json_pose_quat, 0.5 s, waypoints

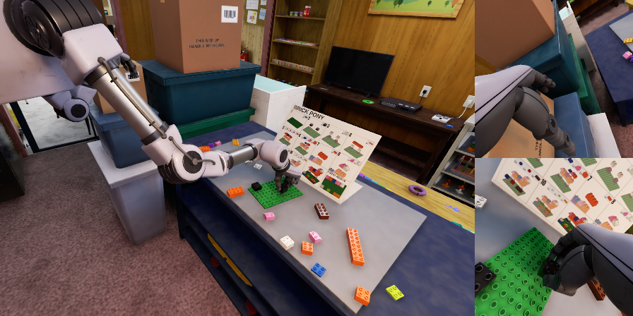R 510 -551 62, 0 1 -100, 94 -34 0, 25, tips 15 25 124, 22 65 125, 5 66 125, -12 43 55, -28 40 51. L 470 275 352, 0 0 -100, -100 0 0, 96, tips 15 12 123, 26 -105 124, 5 -106 125, -16 -106 122, -40 -102 103. Base. Camera -218 -749 642, 73 42 -53, 52 -85 5
{"right": {"position": [0.510, -0.551, 0.062], "rotation": [0.003, -0.817, -0.576, -0.001], "gripper": 0.025, "thumb": [0.015, 0.025, 0.124], "index": [0.022, 0.065, 0.125], "middle": [0.005, 0.066, 0.125], "ring": [-0.012, 0.043, 0.055], "little": [-0.028, 0.040, 0.051]}, "left": {"position": [0.470, 0.275, 0.352], "rotation": [0.001, -0.707, 0.707, 0.000], "gripper": 0.096, "thumb": [0.015, 0.012, 0.123], "index": [0.026, -0.105, 0.124], "middle": [0.005, -0.106, 0.125], "ring": [-0.016, -0.106, 0.122], "little": [-0.040, -0.102, 0.103]}, "base": [0.000, 0.000, 0.000]}

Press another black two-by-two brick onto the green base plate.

{"right": {"position": [0.566, -0.498, 0.057], "rotation": [0.001, -0.861, -0.509, 0.001], "gripper": 0.011, "thumb": [0.019, 0.059, 0.110], "index": [0.020, 0.046, 0.118], "middle": [0.005, 0.048, 0.118], "little": [-0.027, 0.040, 0.051]}, "left": {"rotation": [0.000, -0.707, 0.707, 0.000]}}
